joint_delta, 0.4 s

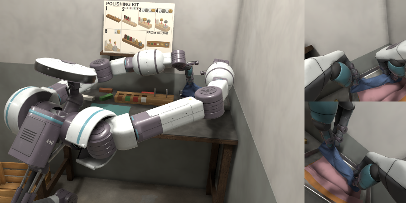R joints -30 137 74 63 107 -52 -12, 1027 -345 877, 8 -4 -100, 88 46 5, 0, tips 20 50 153, 33 65 156, 6 58 153. L joints 140 1 -82 66 46 -85 88, 982 -211 941, 27 -14 -95, -91 -35 -21, 0, tips 20 -47 155, 32 -63 155, 5 -63 154. Torso joints 166. Base. Camera -586 -866 1582, 78 46 -43, 52 -85 3

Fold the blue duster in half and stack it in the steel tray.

R503498501503497506501500t504521492i497482493m500497498 Lt504472490i497516493m501507497
